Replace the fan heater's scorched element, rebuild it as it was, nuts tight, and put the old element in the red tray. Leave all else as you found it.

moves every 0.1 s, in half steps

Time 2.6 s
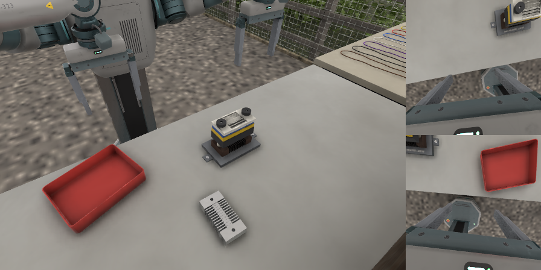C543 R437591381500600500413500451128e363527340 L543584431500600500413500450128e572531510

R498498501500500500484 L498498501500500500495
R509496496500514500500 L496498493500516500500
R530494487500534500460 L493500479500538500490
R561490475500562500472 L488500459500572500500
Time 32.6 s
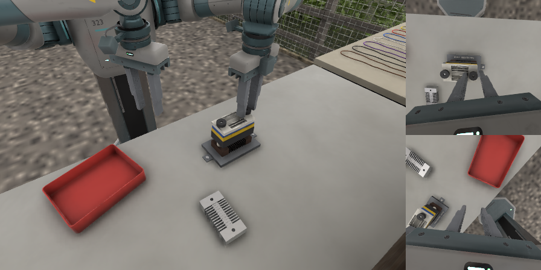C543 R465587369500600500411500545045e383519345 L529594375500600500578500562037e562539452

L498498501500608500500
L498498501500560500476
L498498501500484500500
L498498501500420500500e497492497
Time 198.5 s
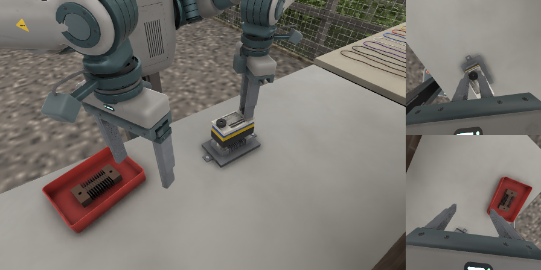C543 R471581315500600499414500551102e389518335 L529595375500600500520499402024e573520448

L499498504500626500500e510534492
L499498504500644500500
L499498504500652500500
L499498504500652500500e508534492
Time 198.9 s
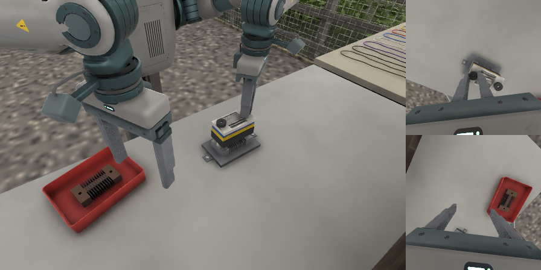C543 R472581315500600499414500551102e389518335 L529595375500600499461500408024e575525447

L499498504500654500500
L499498504500652500500
L499498504500654500500e505534489
L499498504500654500500
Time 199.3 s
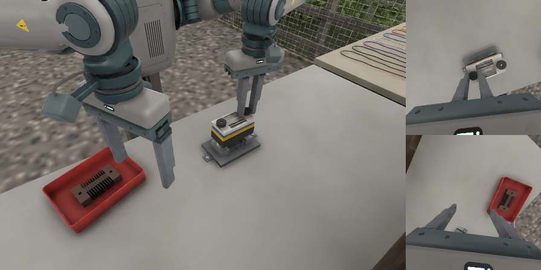C543 R472581315500600499414500551102e389518335 L529595375500600500405500467024e576530446

L499498504500654500500
L499498504500652500500e503530488
L499500504500652500500
L499500504500652500500
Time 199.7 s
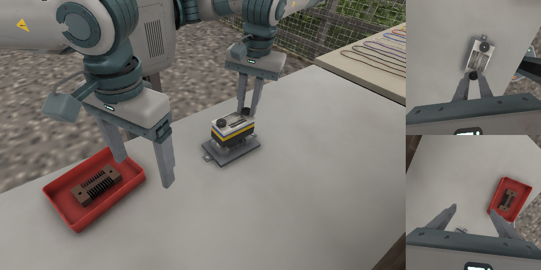C543 R472581315500600499414500551102e389518335 L529595375500600500418500557024e577534445

L497500503500654500500e501526490
L497500503500654500500
L497500503500654500500
L497500503500654500500
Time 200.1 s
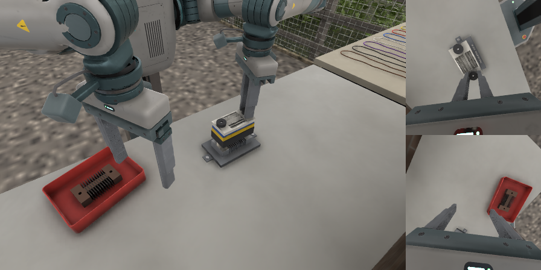C543 R472581315500600499414500551102e389518335 L529595375500600500477500597024e577538444

L497500503500654500500e500522492
L497500503500654500500
L499500504500654500500
L499500504500654500500
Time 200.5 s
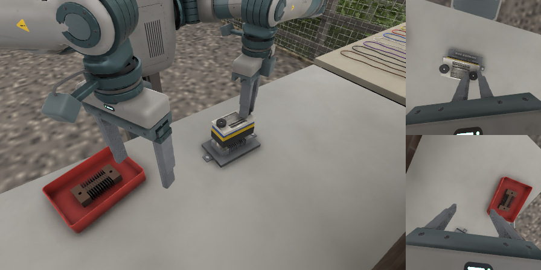C543 R472581315500600499414500551102e389518335 L529595374500600501565499576024e577541443

L499500504499654502500e502526494
L499500504499654502500
L499500504499654502500
L499500504499646502500e501520496
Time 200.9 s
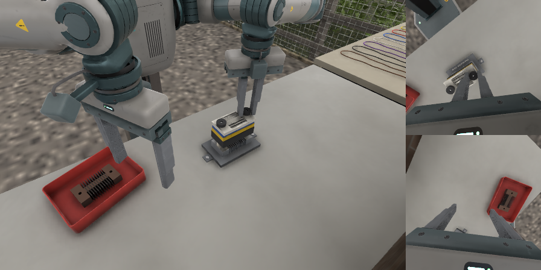C543 R471581315500600499414500551102e389518335 L529596374501600500600499503024e577545442

L499500504499606502500
L499500504499562502500
hold
hold
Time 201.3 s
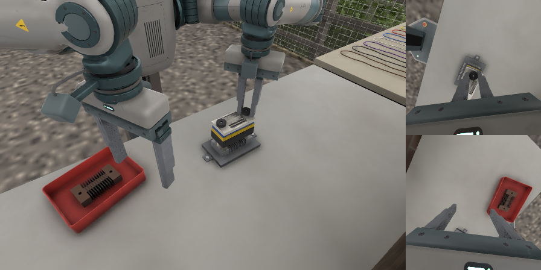C543 R471581315500600499414500551102e389518335 L529596374501600500591499458024e577546442

hold
hold
L499500504500494500513
L499500504500480500500
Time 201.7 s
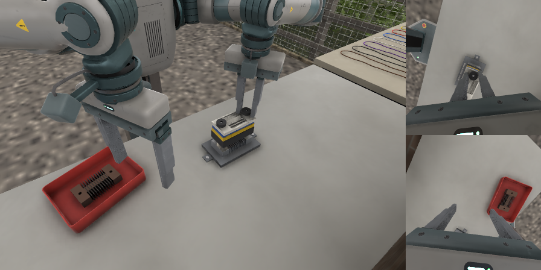C543 R471581315500600499414500551102e389518335 L529596375501600500590499457037e577546442

L499498504500442500500
L499498502500402500500
L499498502499372502500e498484501
L499498502500356500500
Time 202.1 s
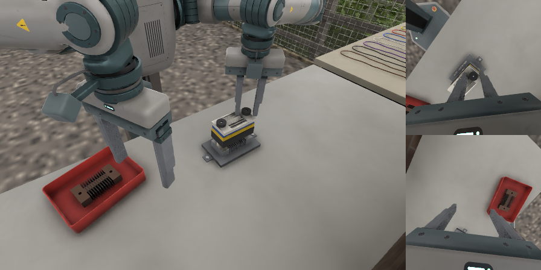C543 R472581315500600499414500551102e389518335 L529596375501600500600499497037e577545442

L499498504500352500500
L499498502500350500500
L497498503500350500500e499482504
L499498502500348500500
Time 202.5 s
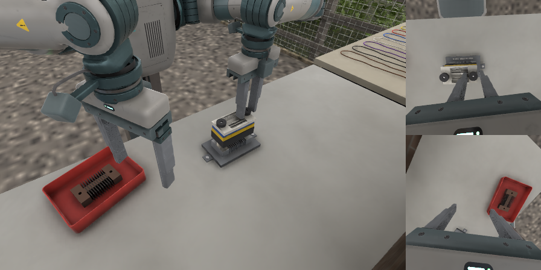C543 R472581315500600499414500551102e389518335 L529596375500600501571499570037e577542443

L499496502500348500500
L499498502500348500500
L499498502500350500500e497480503
L499498502500350500500
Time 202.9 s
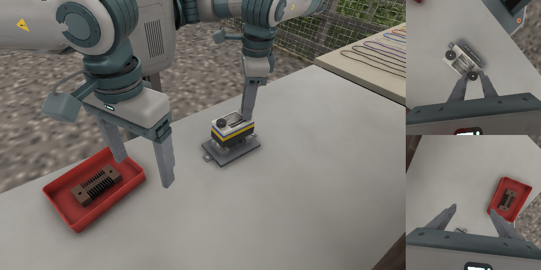C543 R472581315500600499414500551102e389518335 L529596375500600501496499600037e577539444

L499498502500350500500
L499498504500348500500e497474505
L499498502500348500500
L499498502500348500500
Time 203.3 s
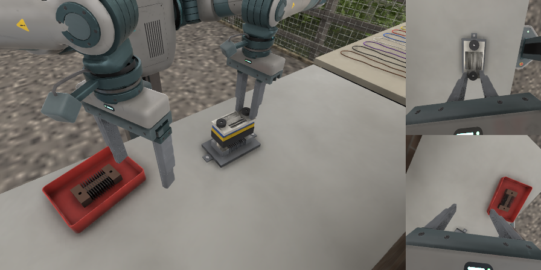C543 R472581315500600499414500551102e389518335 L529596375500600500424500565037e577535445

L499498502500350500500
L499498502500350500500e493476502
L499498502500350500500
L499498502500348500500
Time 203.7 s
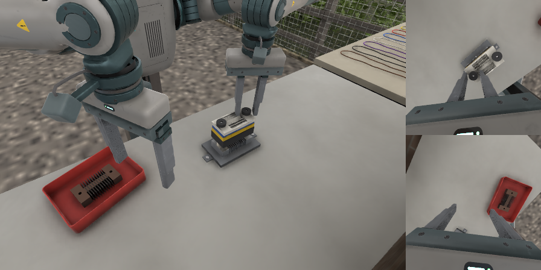C543 R472581315500600499414500551102e389518335 L529596375500600500401500489037e576531446

L499498504500348500500e491470502
L499498502500348500500
L499498502500350500500
L499498502500350500500e489472501
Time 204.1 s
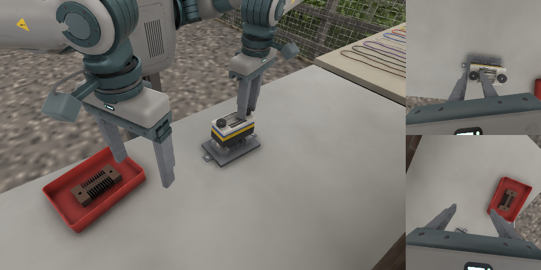C543 R472581315500600499414500550102e389518335 L529596375500600500441500419037e575526447

L499498502500350500500
L499498502500356500500e487466503
L499498502500392500500
L499498502500440500476
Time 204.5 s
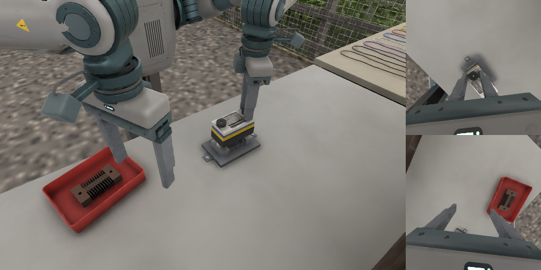C543 R472581315500600499414500551102e389518335 L529596375500600500514500401037e573521447

L499498502498516499500
L499498504500580500500
L499498504500626500500
L499498504500644500500e512536495
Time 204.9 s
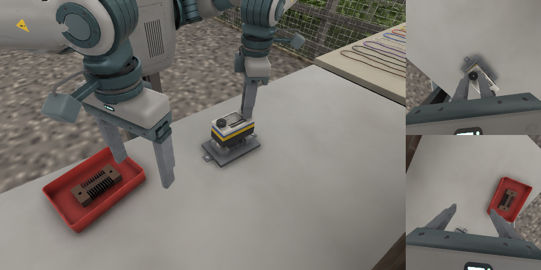C543 R472581315500600499414500551102e389518335 L529596375500600500490500401025e574523447

L499498504500650500500
L499498504500652500500
L499498504500654500500e508534492
L499498504500654500500
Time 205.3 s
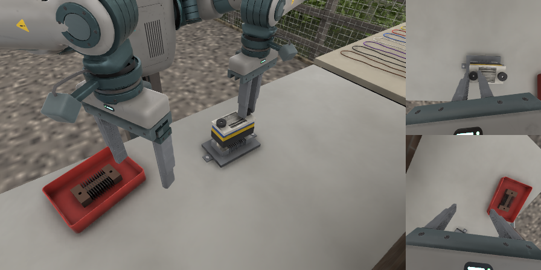C543 R472581315500600499414500551102e389518335 L529596375500600500427500432025e575528446

L499498504500654500500
L499498504500652500500e505532491
L499498504500652500500
L499498504500654500500
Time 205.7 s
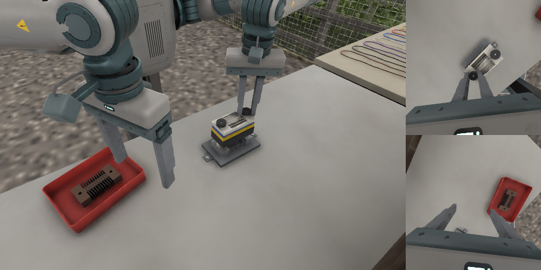C543 R472581315500600499414500551102e389518335 L529596375500600500402500519025e576533446

L499498504500654500500e503528490
L499498504500654500500
L499498504500654500500
L499498504500654500500e501526490
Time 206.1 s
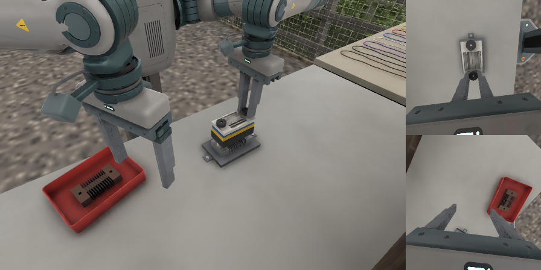C543 R472581315500600499414500551102e389518335 L529596375500600500448500585025e577537445

L499498504500654500500
L499498504500652500500
L499500504500652500500e500524492
L499500504500652500500
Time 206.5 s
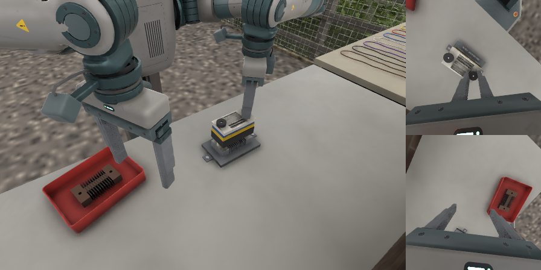C543 R472581315500600499414500551102e389518335 L529596375500600501528499596025e577541443

L499500504500654500500
L499500504500654500500e502524494
L499500504500656500500
L499500504500650500500
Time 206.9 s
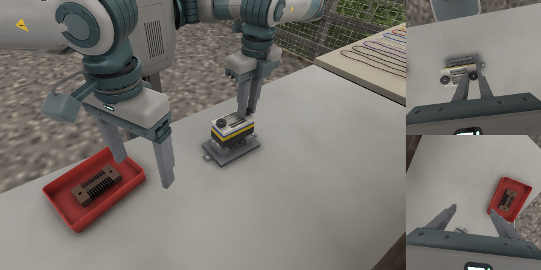C543 R471581315500600499414500551102e389518335 L529596375500600500585499553025e577544443

L499498502500472500500e499500498
hold
hold
hold
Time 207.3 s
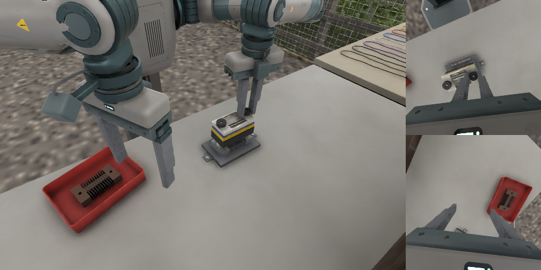C543 R472581315500600499414500551102e389518335 L529596375500600500590500543024e577544443

hold
L501498502500500500500
L501498502500516500500
L501498502500526500500
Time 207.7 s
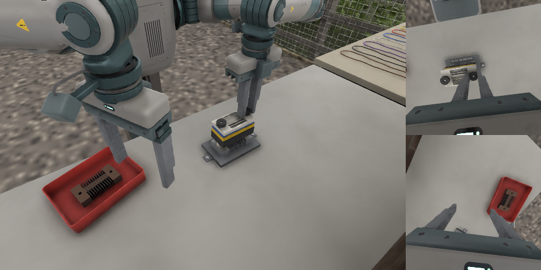C543 R471581315500600499414500551102e389518335 L529596375500600500585500552024e577543443

L501498502500534500500
L499498502500536500500
L499498502500536500500
hold
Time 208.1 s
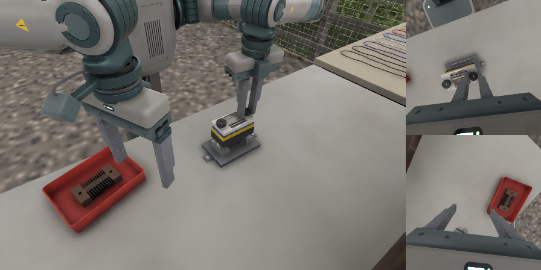C543 R471581315500600499414500551102e389518335 L529596375500600500593500538024e577544442

L499498502500518500500
hold
hold
hold
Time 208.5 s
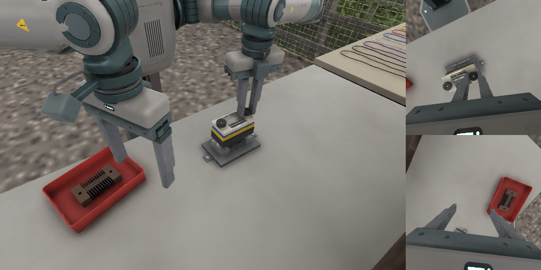C543 R472581315500600499414500551102e389518335 L529596375500600501595500532024e577545442

hold
L499498502498502499516
hold
hold
L499498502
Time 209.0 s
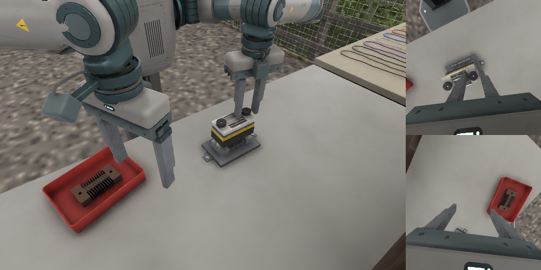C543 R472581315500600499414500551102e389518335 L529596375500600500595500531040e577545443

L499486502
L499464502e492470498
L512442509500500500512e497452512
L532430521e504434532
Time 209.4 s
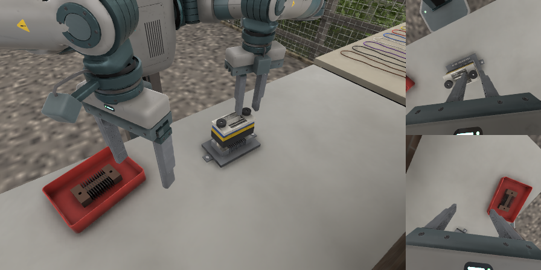C543 R472581315500600499414500551102e389518335 L529593375500600500595500531040e577541443

L558436537500500500528e518442557
L585452552e532462579
L603470563500500500520e540486590
L612480568e543504593
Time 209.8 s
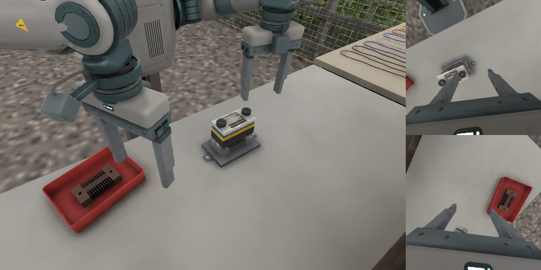C543 R471581315500600499414500551102e389518335 L541584381500600500595500531093e581534454

L603486563500500500509e537508585
L583488552
L556492538
L530494520
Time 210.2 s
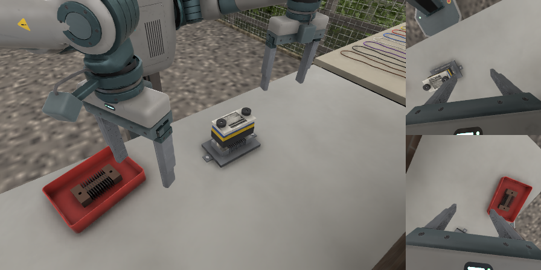C543 R472581315500600499414500551102e389518335 L556582389500600500595500531102e587535466

L512496509
hold
hold
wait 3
L496498501
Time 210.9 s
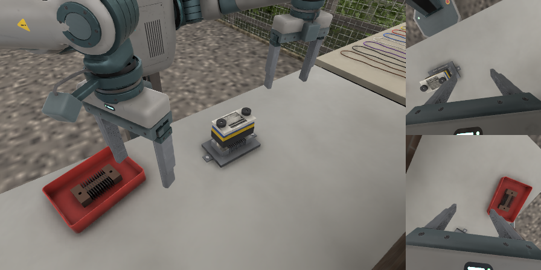C543 R472581315500600499414500551102e389518335 L557582390500600500595500531102e587535467

hold
hold
hold
hold
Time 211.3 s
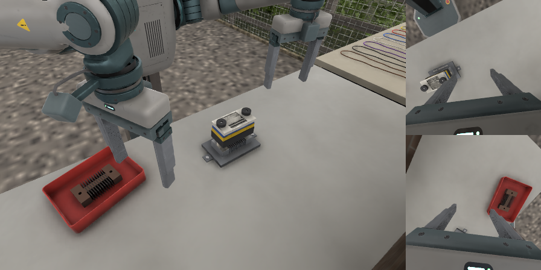C543 R472581315500600499414500551102e389518335 L557582390500600500595500531102e587535467

hold
hold
hold
hold
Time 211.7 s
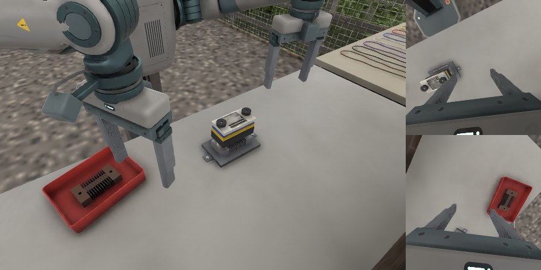C543 R472581315500600499414500551102e389518335 L557582390500600500595500531102e587535467

hold
hold
hold
hold
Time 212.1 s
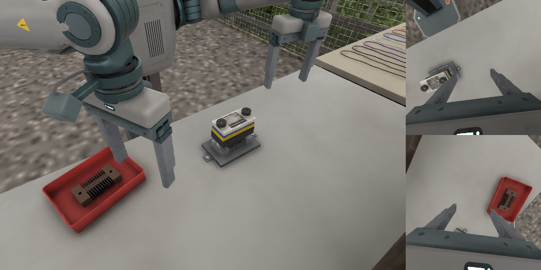C543 R472581315500600499414500551102e389518335 L557582390500600500595500531102e587535467

done
